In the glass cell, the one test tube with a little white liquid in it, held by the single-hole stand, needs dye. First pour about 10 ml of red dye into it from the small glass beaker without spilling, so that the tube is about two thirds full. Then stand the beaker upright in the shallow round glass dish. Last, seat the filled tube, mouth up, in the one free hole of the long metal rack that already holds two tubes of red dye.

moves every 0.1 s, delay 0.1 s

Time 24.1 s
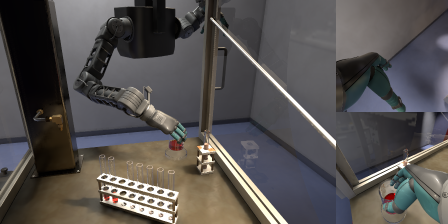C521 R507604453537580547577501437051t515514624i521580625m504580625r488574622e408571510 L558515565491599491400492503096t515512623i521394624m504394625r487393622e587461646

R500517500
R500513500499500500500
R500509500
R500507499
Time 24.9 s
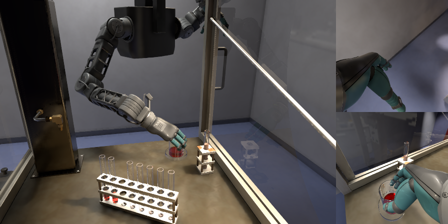C521 R507611453537581545577500437051t516514624i521580625m504580625r488574622e409573512 L558515565491599491400492503096t515512623i521394624m504394625r487393622e587461646

Rt500512499i499493500m500496500r500499500
Rt500499500i500501500m500501500r500501500
Rt500497500i501503500m500503500r500503500
R500502501t500496500i500505500m500505500r500506500
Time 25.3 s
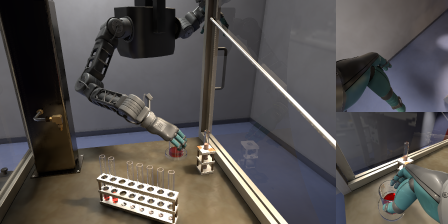C521 R507611452537581545577500437055t516512624i521582625m504582626r488575622e409573512 L558515565491599491400492503096t515512623i521394624m504394625r487393622e587461646

Rt500485499i500515500m500515500r500516500
R500500500t500488500i500511500m500511500r500515500
Rt500494500i500503500m500504500r500510499
Rt500501500m500498499
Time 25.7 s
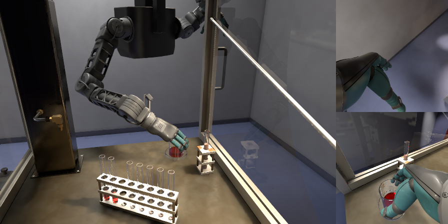C521 R507611453537581545577500437080t515499624i521595626m504594626r488591622e409573512 L558515565491599491400492503096t515512623i521394624m504394625r487393622e587461646

hold
Rt500502500
hold
hold
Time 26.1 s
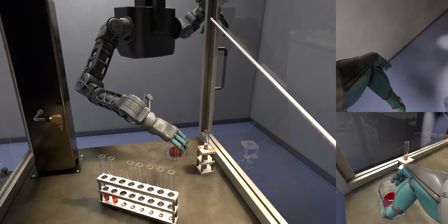C521 R507611453537581545577500437076t515501624i521592626m504592625r488592622e409573512 L558515565491599491400492503096t515512623i521394624m504394625r487393622e587461646

R499486499
R496473497499500500500
R487463494496500503500
R479462495494500505500
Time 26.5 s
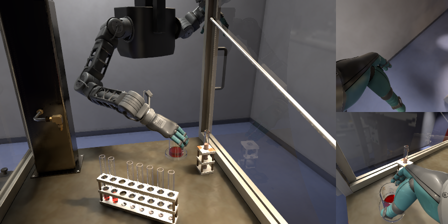C521 R506604452536582544577500437075t515502624i521592626m504592625r488592622e406570510 L558515565491599491400492503096t515512623i521394624m504394625r487393622e587461646

R477468496493500506500
R480478498494500505500
R489488499496500503500
hold
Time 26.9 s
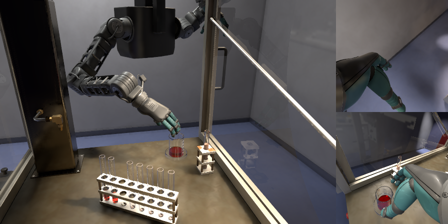C521 R497593450530588536577499436075t515502624i521592626m504592625r488592621e398565508 L558515565491599491400492503096t515512623i521394624m504394625r487393622e587461646

hold
hold
hold
Rt500499500i500502500m500501500r500498500
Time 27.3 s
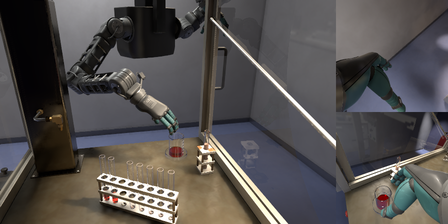C521 R497592450530589535577499437075t515502624i521592626m504592625r488592621e398565508 L558515565491599491400492503096t515512623i521394624m504394625r487393622e587461646

Rt500494500i501507500m500504501r500483497
Rt500490500i502511500m501509501r501457479
Rt500489499m502512500r502454460
Rt500492499i502506499m502510500r502471451
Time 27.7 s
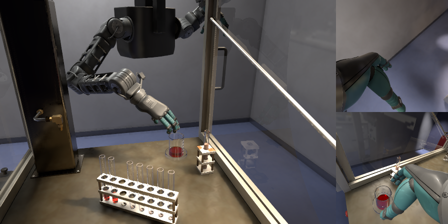C521 R497592450530589535577499437088t515495625i522600626m504597626r488569616e398565508 L558515565491599491400492503096t515512623i521394624m504394625r487393622e587461646

hold
Rm500502500
R499500500r500500496
R501499499500500501500t500510502i500495501m500494499
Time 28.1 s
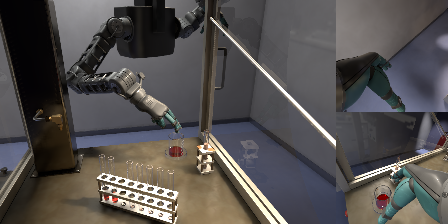C521 R497592450530589535577499437096t515488623i524606624m506606626r490540567e398565508 L558515565491599491400492503096t515512623i521394624m504394625r487393622e587461646

R509492494499502502500t500516502i500488501m500488500
R520484487497505503500i500487500m500489499
R529476482495508505500i500489500m500488500
R535472478495509506500i500489500m500488500
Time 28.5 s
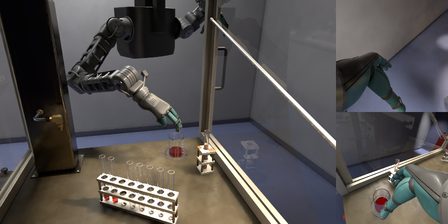C521 R502588446528591532574500433074t515504627i524592625m506594625r490540566e405563504 L558515565491599491400492503096t515512623i521394624m504394625r487393622e587461646

R539473476494510506500t499502498i500488500m500488500
R541477475494511506500t500508499i500491500m500490500
R543487474494511507500t500510500m500495500
R543496474494510507500t500502500i500498500
